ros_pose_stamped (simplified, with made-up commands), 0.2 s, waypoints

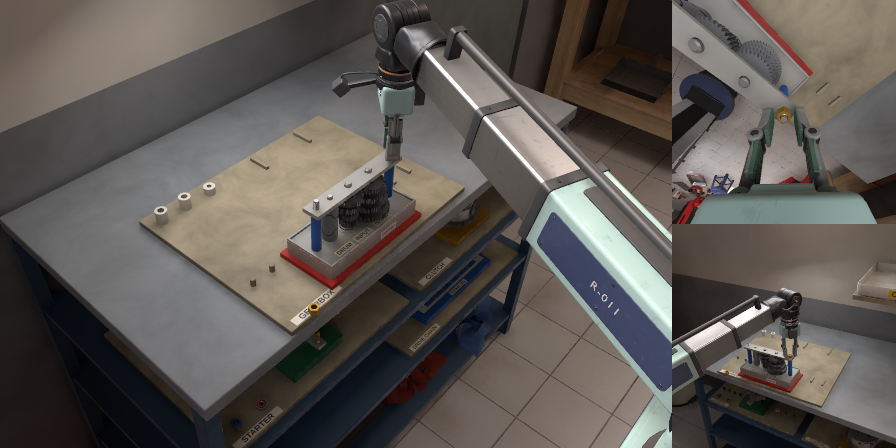R 701 -237 162, 0 0 -100, 72 -69 0, 26. Base. Camera 125 540 826, 50 -55 -66, -73 -68 1
pose: {position: {x: 0.7015, y: -0.2375, z: 0.1620}, orientation: {x: 0.920, y: 0.392, z: 0.000, w: 0.001}}
gripper: {position: 0.0263}
base: {forward: 0.0000, left: 0.0000, turn_left: 0.000}

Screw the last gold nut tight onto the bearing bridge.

pose: {position: {x: 0.7015, y: -0.2375, z: 0.1680}, orientation: {x: 0.919, y: 0.393, z: 0.000, w: 0.001}}
base: {forward: -0.0006, left: 0.0000, turn_left: 0.000}
